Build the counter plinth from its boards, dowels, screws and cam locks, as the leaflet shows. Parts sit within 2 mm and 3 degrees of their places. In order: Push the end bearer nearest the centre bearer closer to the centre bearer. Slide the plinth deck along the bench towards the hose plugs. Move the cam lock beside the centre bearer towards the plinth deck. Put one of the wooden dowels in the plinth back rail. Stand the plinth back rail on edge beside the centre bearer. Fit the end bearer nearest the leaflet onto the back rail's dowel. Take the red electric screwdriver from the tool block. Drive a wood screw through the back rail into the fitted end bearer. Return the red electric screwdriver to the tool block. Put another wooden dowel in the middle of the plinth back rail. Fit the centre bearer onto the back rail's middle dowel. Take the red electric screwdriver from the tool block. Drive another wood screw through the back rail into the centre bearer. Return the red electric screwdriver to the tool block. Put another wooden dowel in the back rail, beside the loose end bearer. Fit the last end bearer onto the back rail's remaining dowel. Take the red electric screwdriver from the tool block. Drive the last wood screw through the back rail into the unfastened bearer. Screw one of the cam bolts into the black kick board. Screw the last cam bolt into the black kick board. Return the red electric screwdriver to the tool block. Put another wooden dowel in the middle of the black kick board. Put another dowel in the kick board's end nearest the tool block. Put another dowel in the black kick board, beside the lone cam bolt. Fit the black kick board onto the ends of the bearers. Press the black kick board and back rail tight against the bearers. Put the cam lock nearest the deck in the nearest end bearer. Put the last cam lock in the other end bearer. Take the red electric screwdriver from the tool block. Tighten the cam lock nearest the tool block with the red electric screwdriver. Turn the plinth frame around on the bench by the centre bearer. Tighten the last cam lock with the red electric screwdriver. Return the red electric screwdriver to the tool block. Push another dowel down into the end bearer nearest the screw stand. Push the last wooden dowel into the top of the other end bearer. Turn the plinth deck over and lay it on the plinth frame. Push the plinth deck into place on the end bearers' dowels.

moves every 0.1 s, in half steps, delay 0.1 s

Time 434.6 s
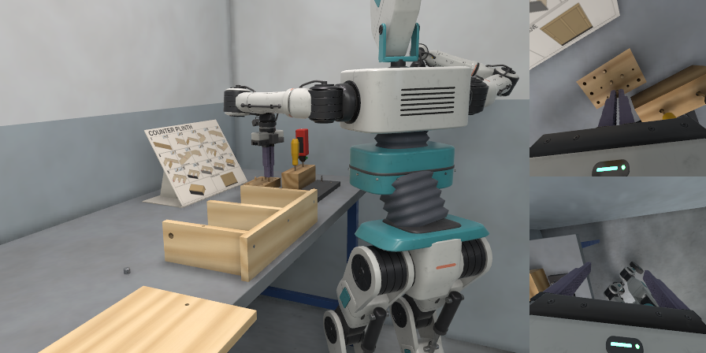C512 R641547660500600500574500433124e708507638 L502591664500600500575500566006e479516593

L538440476500514500500
L560444466500520500500
L574454461499524501500e503474500
L585470469497526500500e514476514
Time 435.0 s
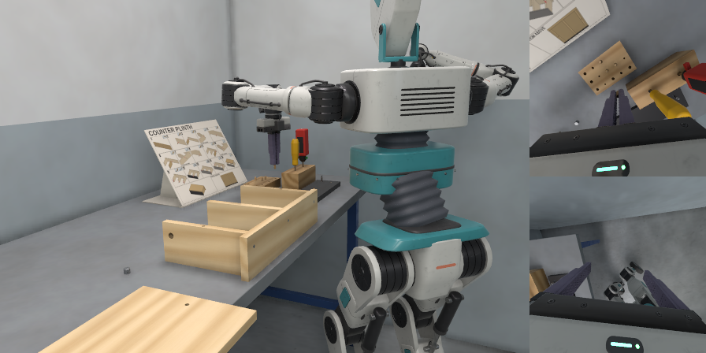C512 R641547660500600500574500433124e708507638 L510578659500600501580500559006e478510591

L595486482499528499500
L593508503499530499500
L590526523499528499500
L588538534500526500500
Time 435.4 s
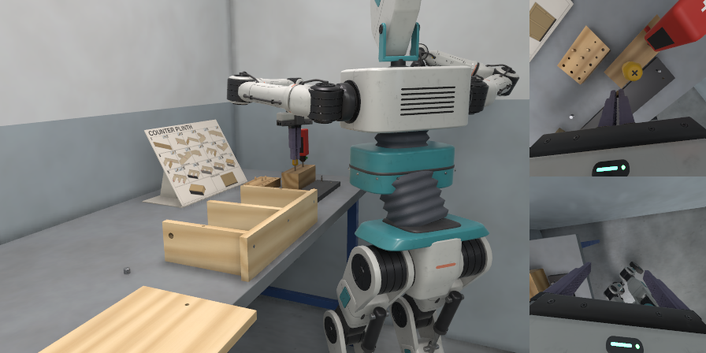C512 R641547660500600500574500433124e708507638 L529574655500600500591500541006e483507597

L585542537501526499500
L583544539501524499500
L582544540501524499500
L583544539503526500500
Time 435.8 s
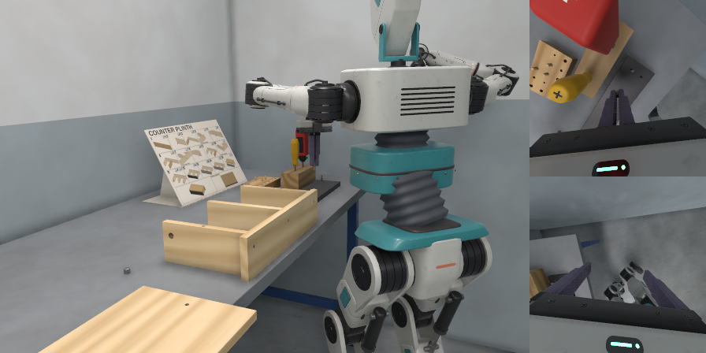C512 R641547660500600500574500433124e708507638 L551585665500600499598500520006e501513612

L576540534503524500500
L547524521501514499500
L514506509501504499500
hold
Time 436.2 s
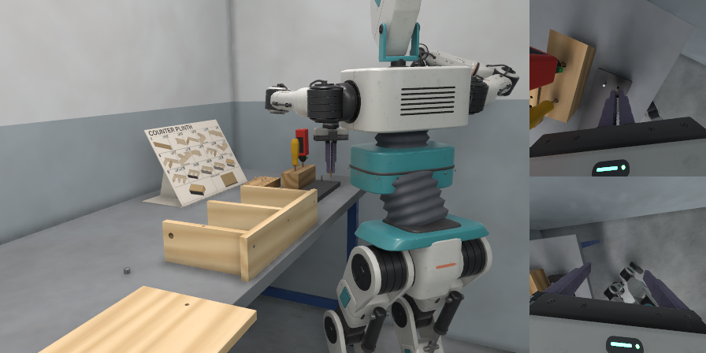C512 R642547660500600500574500433124e708507638 L564591671500600499600500506006e512517617

hold
L500500500
hold
L500508500
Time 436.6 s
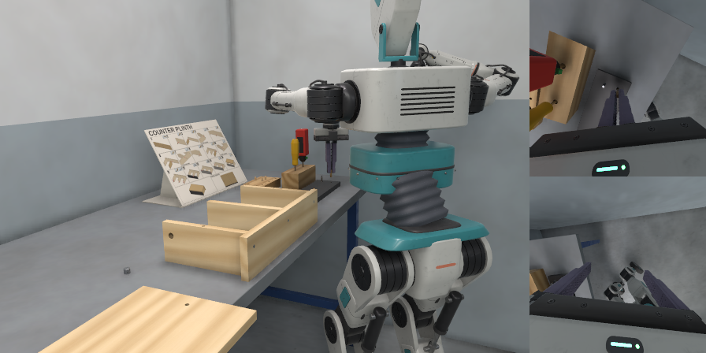C512 R641547660500600500574500433124e708507638 L564591671500600500600500506006e511517617

L499520499
L499524499
L500518500
L500510500
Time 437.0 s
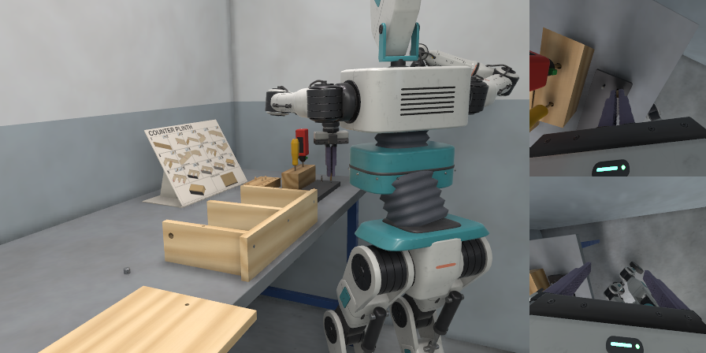C512 R641547660500600500574500433124e708507638 L563595670500600500600500506006e512518617

L500504500
hold
hold
L500504500
L500508500
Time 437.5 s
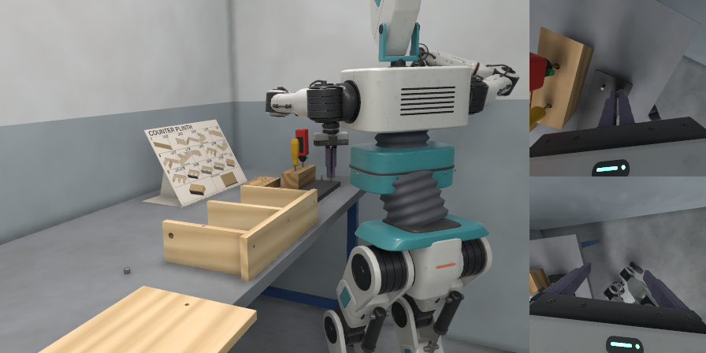C512 R641547660500600500574500433124e708507638 L563596671500600500600500506006e512519617

L500510500
L501510501500502500500
hold
L500504500
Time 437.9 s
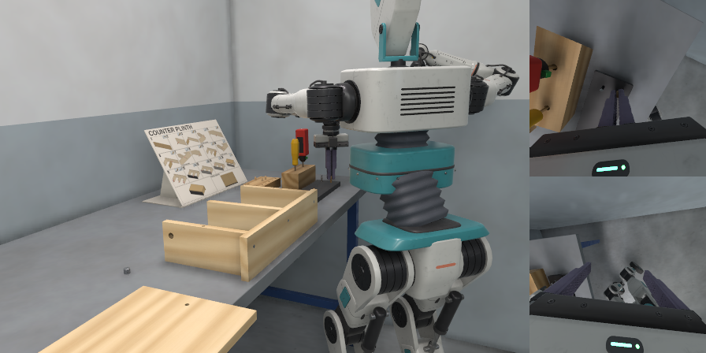C512 R641547660500600500574500433124e708507638 L563598671500600500600500506006e512520617

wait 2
L500506500
L499510501
L499514501
L499516501
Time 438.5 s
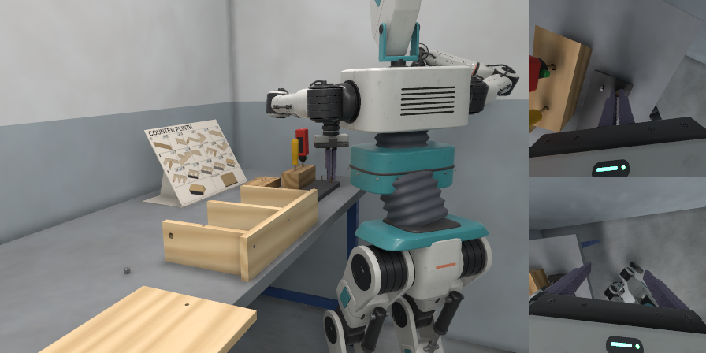C512 R641547660500600500574500433124e708507638 L564598671500600500600500505006e512520617

L499518501
L499518501
L499512501
L500506500500500500514
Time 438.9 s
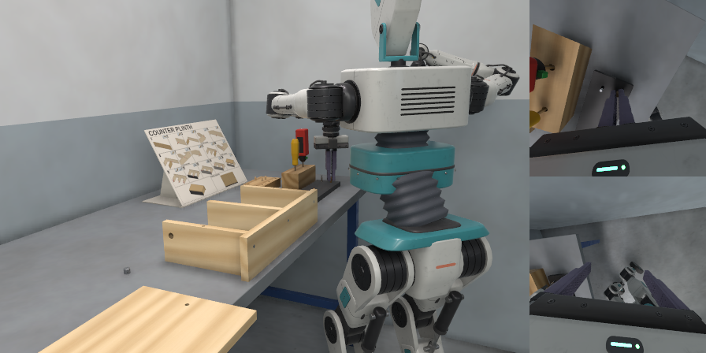C512 R642547660500600500574500433124e708507638 L563599671500600500600500505006e512521617

hold
hold
hold
L500498500
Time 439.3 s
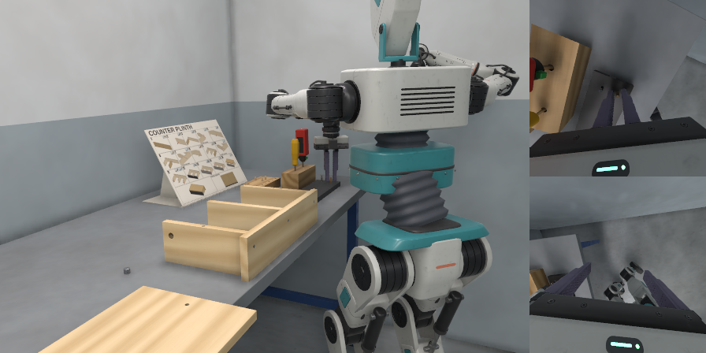C512 R642547660500600500574500433124e708507638 L563600671500600500600500505020e512521617

L500484500
L499472501
L500468500
L500470500
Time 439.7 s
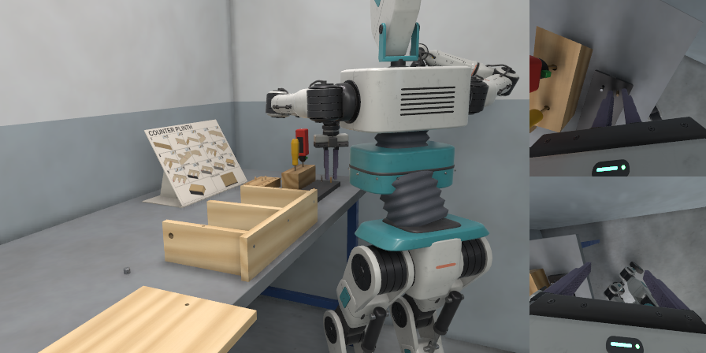C512 R641547660500600500574500433124e708507638 L563596671500600500600500505020e512519617

L500482500
hold
hold
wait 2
L500462500
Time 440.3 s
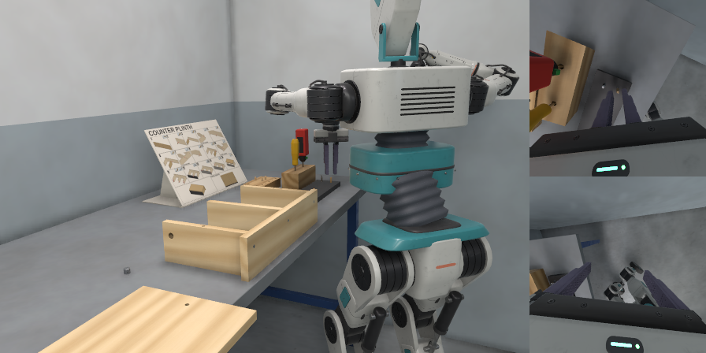C512 R641547660500600500574500433124e708507638 L563593671500600500600500505020e511517617

L500424500
L500404500
L500406500
L500440500
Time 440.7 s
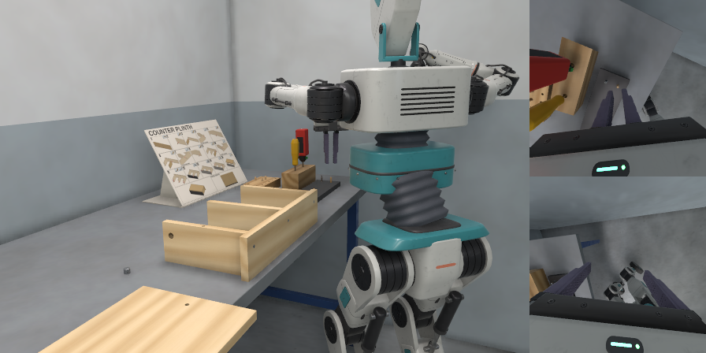C512 R641547660500600500574500433124e708507638 L563576671500600500600500505020e511508616

hold
L500500500
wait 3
L500502500
hold
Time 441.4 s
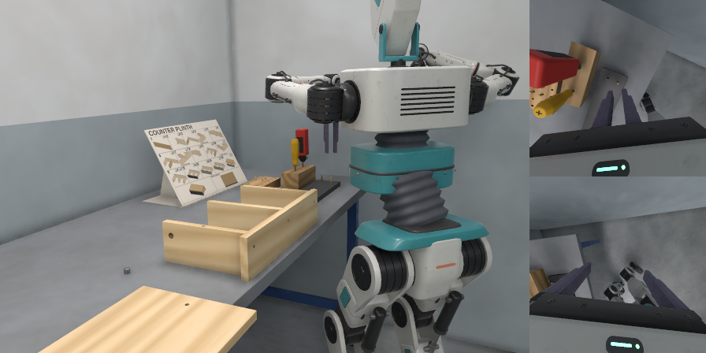C512 R641547660500600500574500433124e708507638 L563571671500600500600500505020e512507616

L500502500
hold
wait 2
B500500503
B500500510
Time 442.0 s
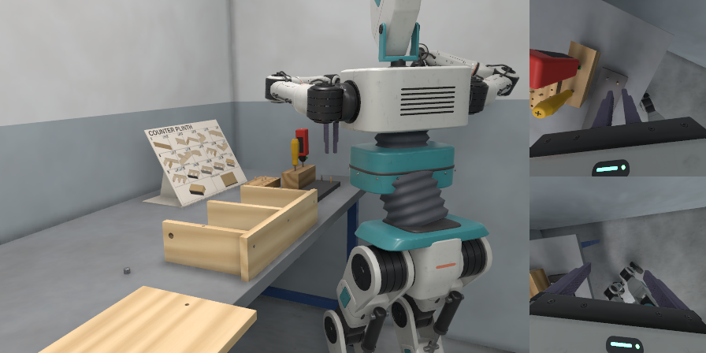C512 R641547660500600500574500433124e708507638 L563572671500600500600500506020e512507616

B500500521
B500500533
L497500500 B500500544
R497500500 L497500500500498500500 B500500553
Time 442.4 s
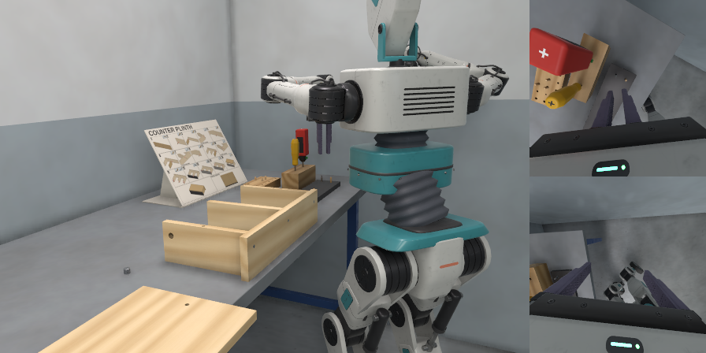C512 R633547663500600500579500439124e702507644 L554572667500600500599500513020e508507611

B500500561
B500500567
L499500499 B500500572
B500500575
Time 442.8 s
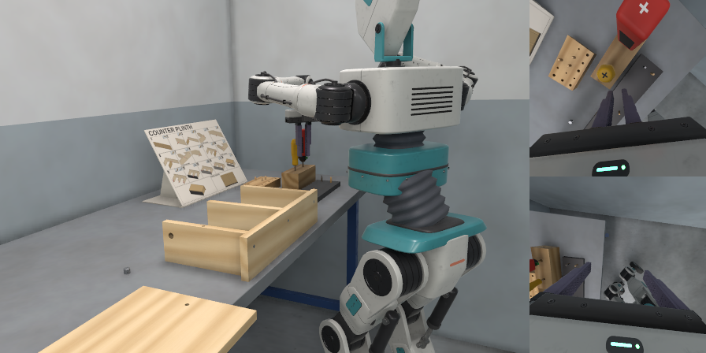C512 R611547667500600500589500455124e683507661 L533572656500600500594500533020e498507593

B500500577
B500500577
B500500574
B500500570
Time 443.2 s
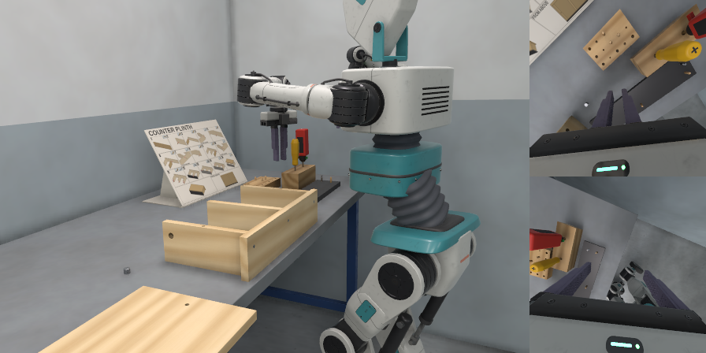C512 R583547666500600500597500477124e656507678 L510572637500600500584500554020e491507567

R500500500 B500500565
B500500559
B500500551
L501500501 B500500541
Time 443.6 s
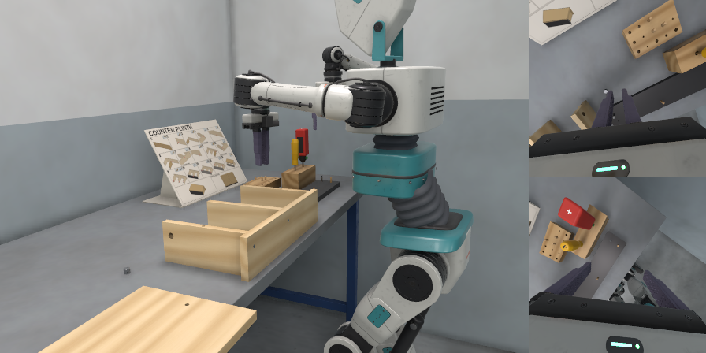C512 R562547660500600500600500497124e629507686 L495572618500600500572500569020e490507545

R501500501 B500500530
B500500519
R501500501 B500500508
R503500500 L501500501
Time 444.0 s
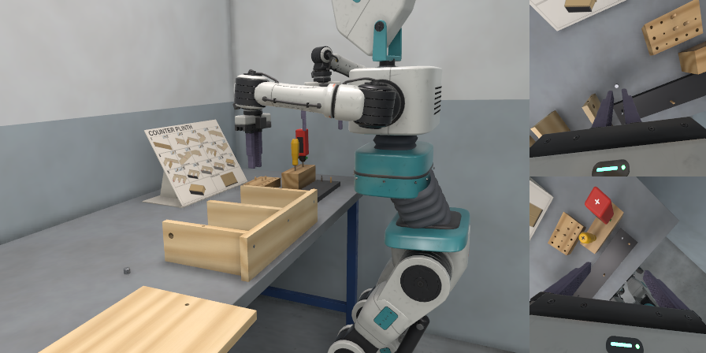C512 R553547657500600500600500505124e615507688 L490572609500600500566500575020e492507534

hold
hold
hold
R459500490500508500460e463486497 L500500500
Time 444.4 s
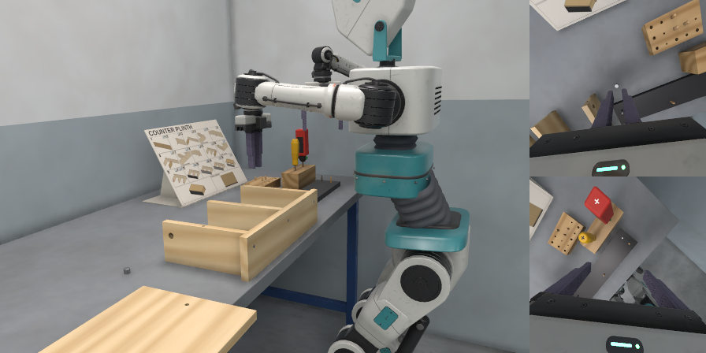C512 R553547657500600500600500505124e616507688 L490572609500600500566500575020e492507534

R419502481500516500460e426472491
R401508483500518500460e412478486
R404516491501520501500e418490483
R414534507501522501460
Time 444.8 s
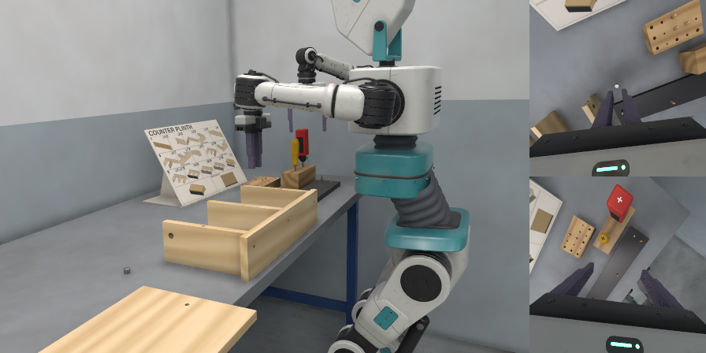C512 R534549653501600500600499491090e598503685 L490572609500600500566500575020e492507534

R422550521500520503460
R433562532500520503460
R439568538501518501460
R442570541501518501464
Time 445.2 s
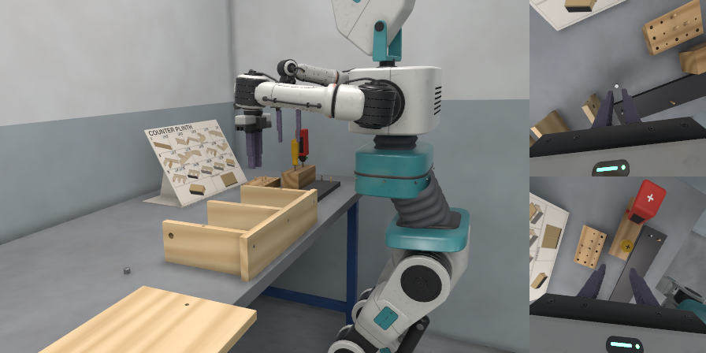C512 R520559658501600500597499478046e590506683 L490572609500600500566500575020e492507534

R442570541500518503500
R442570541500518503500
R442570544501520501500
R442570544501520501500
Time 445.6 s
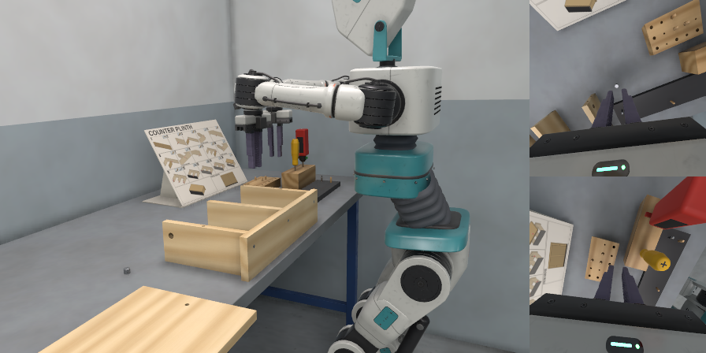C512 R508574667501600500593499464020e582512680 L490572609500600500566500575020e492507534

R446566539501516501500
R467542524501510501500
R489516508
hold
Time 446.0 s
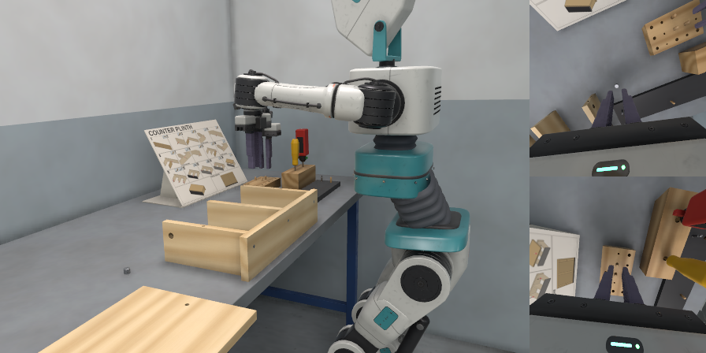C512 R498585673501600500589499455020e573517675 L490572609500600500566500575020e492507534

hold
hold
hold
R500518500
R499534501
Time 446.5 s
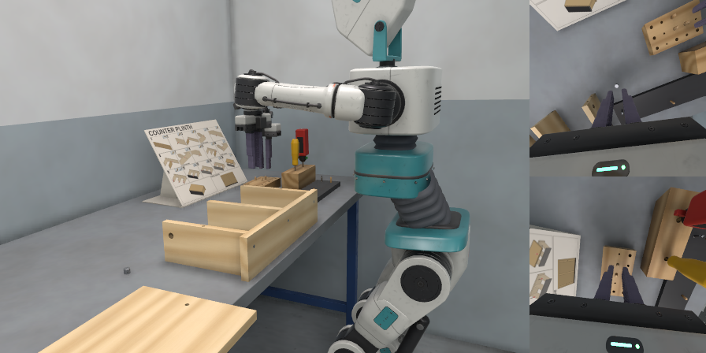C512 R498586673500600500589500455020e573518675 L490572609500600500566500575020e492507534

R499536501
R500530500
R500524500
R500520500
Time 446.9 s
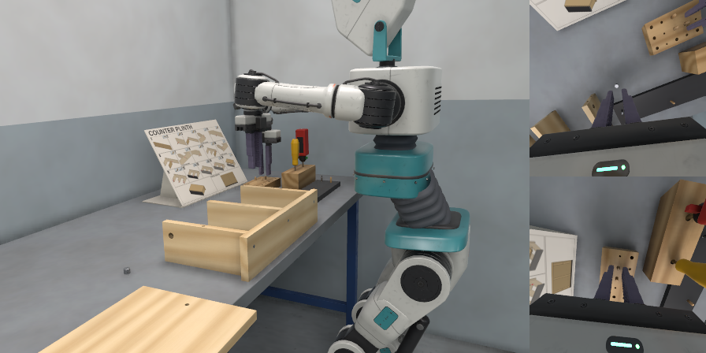C512 R498593673500600500589500455020e573521675 L490572609500600500566500575020e492507534

R500516500
R500514500
R500510500
R500504500
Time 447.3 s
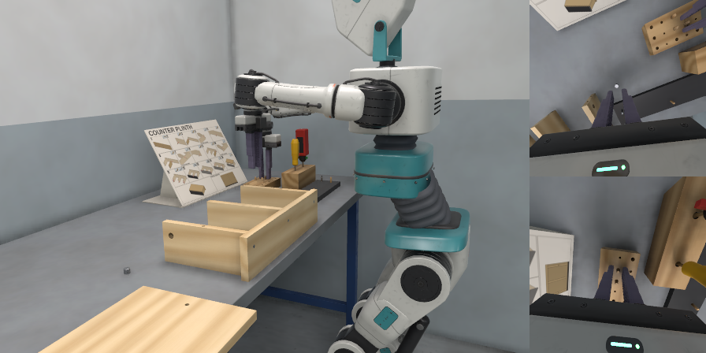C512 R498597673500600500589500455020e573523675 L490572609500600500566500575020e492507534

hold
R500500500500500500480
hold
hold
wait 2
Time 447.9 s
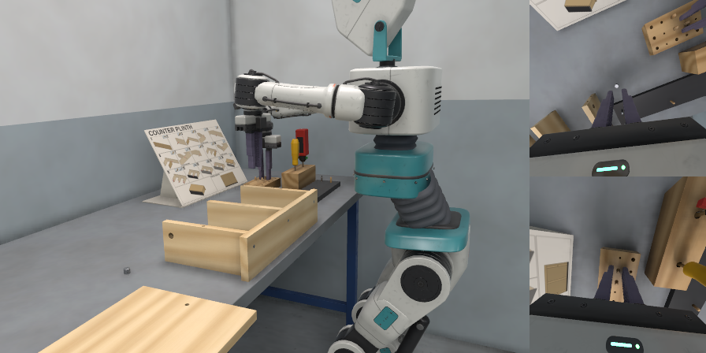C512 R498597673500600500589500455017e573523675 L490572609500600500566500575020e492507534

hold
hold
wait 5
R500486500 L483500469
R500470500 L466500435
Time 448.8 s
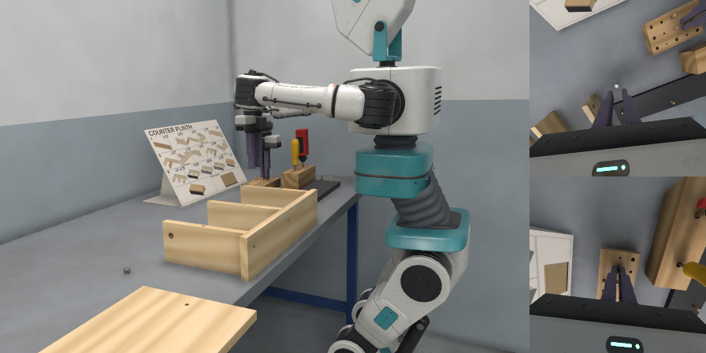C512 R498597673500600500589500455006e573523675 L490572609500600500566500575020e492507534

R500454500 L459500422
R503446497500498500500 L461500423
R517442477500490500500 L462500425
R530442453500482500500e525468514 L462500425
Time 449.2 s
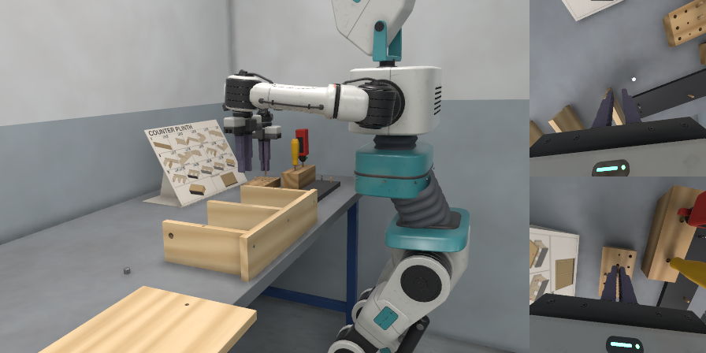C512 R499586673500600500590500457006e574519675 L481572592500600500566500575020e487507519

R543450435499476499500 L462500425
R550458422499472499500 L464500429
R553462417499470499500 L479500456
R551466415499470499500
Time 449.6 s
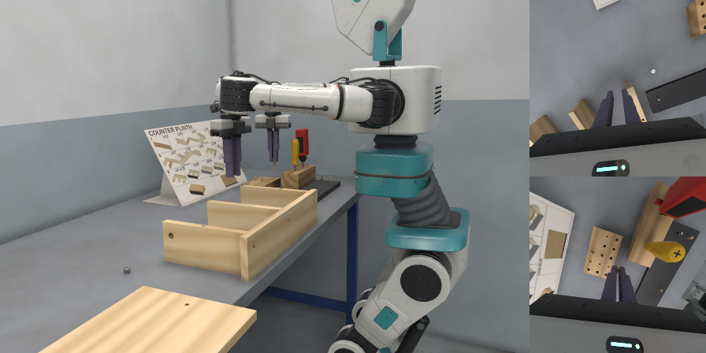C512 R508575658499600501597501475006e580513679 L474572576500600500566500575020e485508503

R547476411497468497500 L500500500
R540488404497466497500
R529504401500466497500
R519518400500468500500
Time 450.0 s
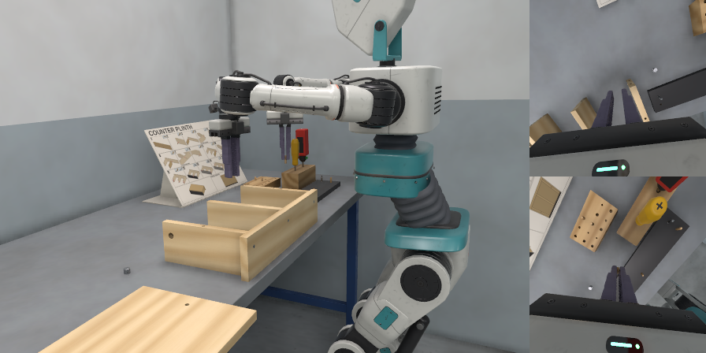C512 R519571635500600501600500502006e579511679 L474572576500600500566500575020e485508502

R509530401499468499500
R503538404499470499500e445512464
R500542404499470499500e446512460
R500544404499470501500
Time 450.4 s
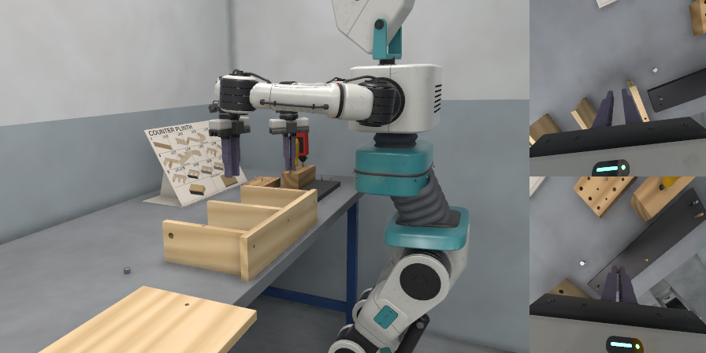C512 R520578616501600501597499523006e571513673 L473571576500600500566500575020e485508502

R499544405499470501500
R499540405499470501500
R499544405499470501500
R499540411500472500500
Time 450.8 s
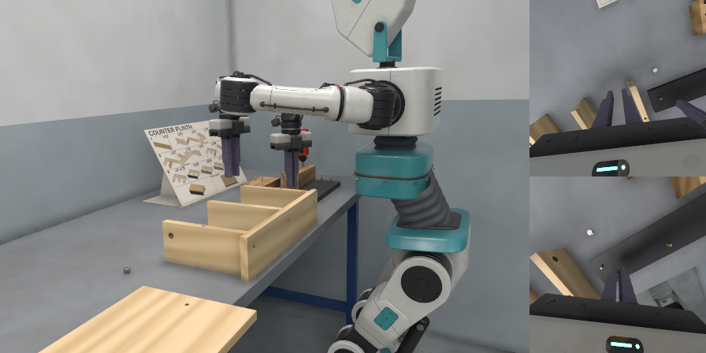C512 R520589592500600501588500547006e556519658 L473572576500600500566500575020e485509502

R499524445500482500500
hold
R500500500497500500500
hold
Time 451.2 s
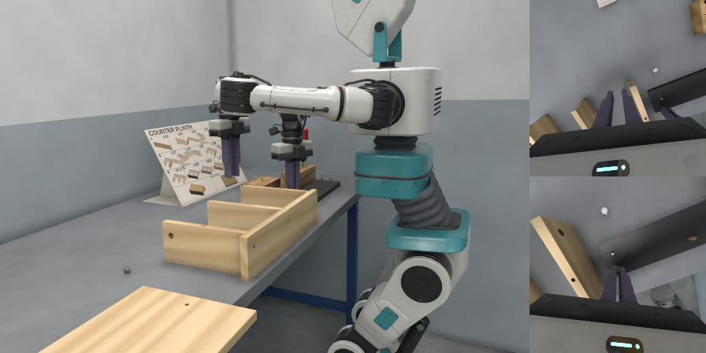C512 R520592585500600501584500554006e552521653 L474572576500600500566500575020e485509502

R499502501
R499512504
R500524506
R500522503
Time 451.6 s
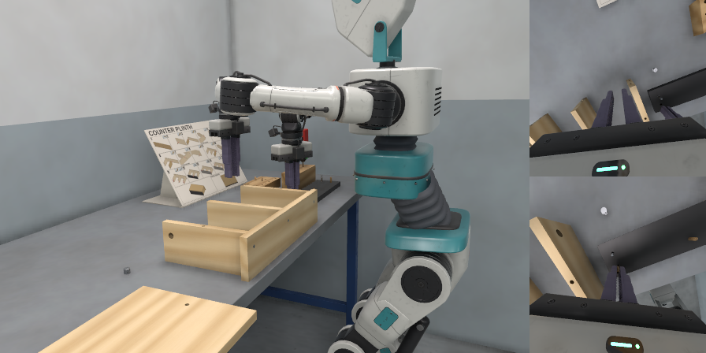C512 R520594586500600500584500554006e552521653 L474572576500600500566500575020e485509502

R500516500
hold
hold
hold
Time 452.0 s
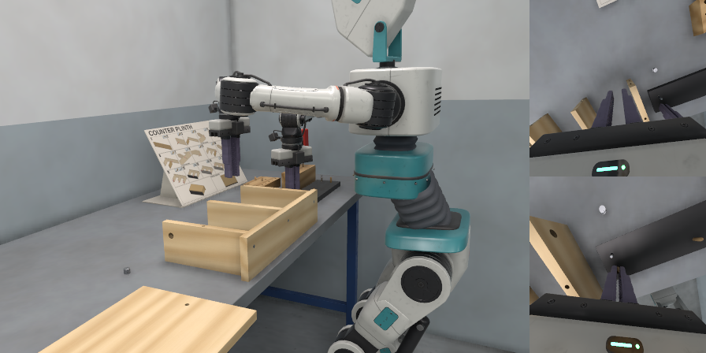C512 R520597586500600500584500554006e552523653 L473572576500600500566500575020e485509502

hold
R500504500
R500506500
R501508501
R501508501
R500506500499498501500
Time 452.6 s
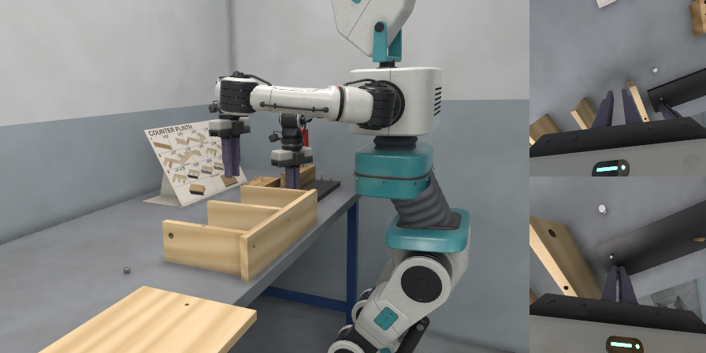C512 R520598586500600500584500554006e552524653 L473572576500600500566500575020e485509502

hold
R500504500500500500500
hold
hold
